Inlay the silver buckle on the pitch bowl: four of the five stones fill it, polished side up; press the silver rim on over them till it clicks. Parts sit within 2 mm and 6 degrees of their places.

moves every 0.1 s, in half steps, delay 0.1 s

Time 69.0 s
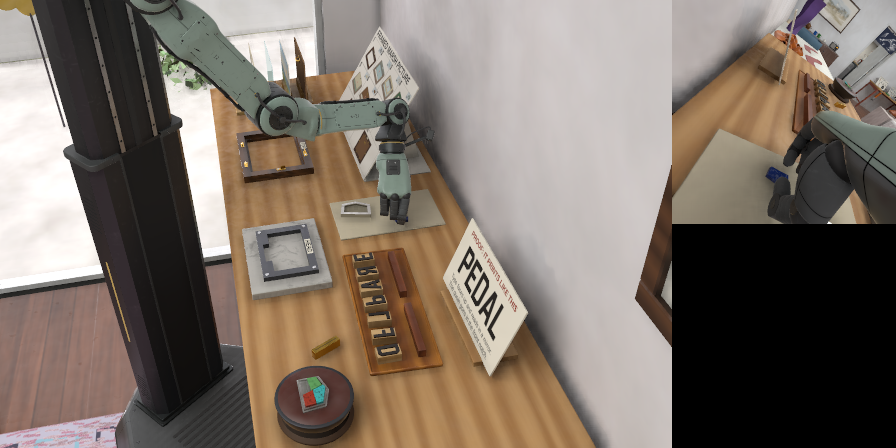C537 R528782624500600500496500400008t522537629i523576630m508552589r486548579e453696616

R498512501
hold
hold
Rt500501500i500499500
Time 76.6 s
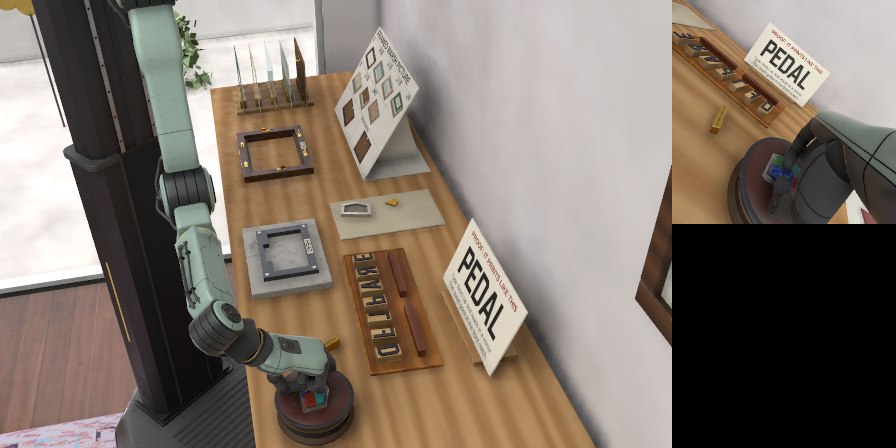C537 R475769477508600502597491525005t522538629i524570629m508554576r486552567e416703547

hold
Rt500498500i500501500
Rt500498500i500502500
Rt500499500
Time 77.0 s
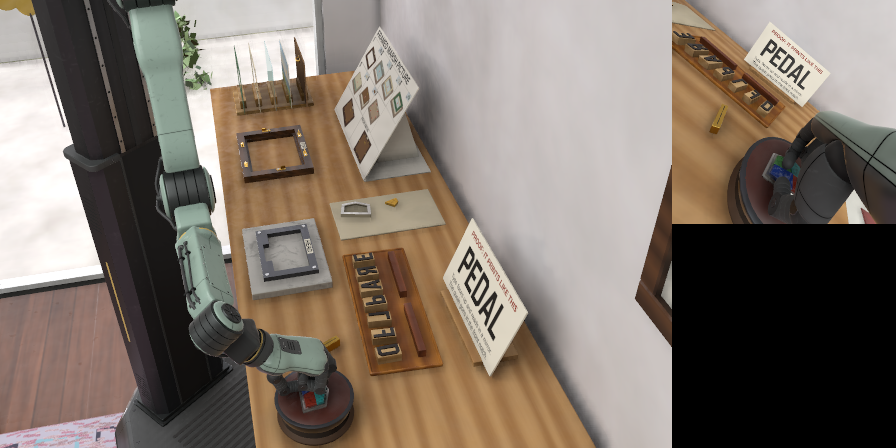C537 R475769477508600502597491525006t522537629i525570629m508554576r486552567e416703547

Ri499502501
Ri499502501
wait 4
R499502503
hold
hold
hold
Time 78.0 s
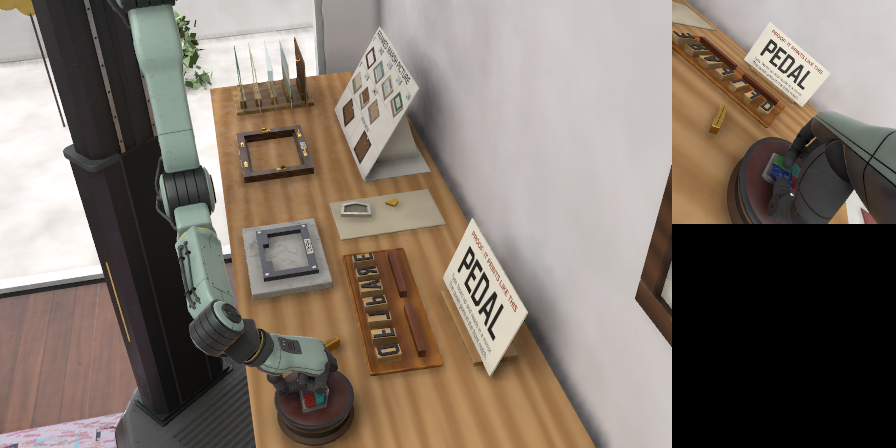C537 R476769477508600502597491525008t522536629i524573629m508554576r486552567e416703547

Ri500501501
R498498504
R498490504
R499480505m500500501r500500501
R506468522499498498500t500501500m500499506r500498505
R517460544496494498500t500499499i499503500m500498509r500499506
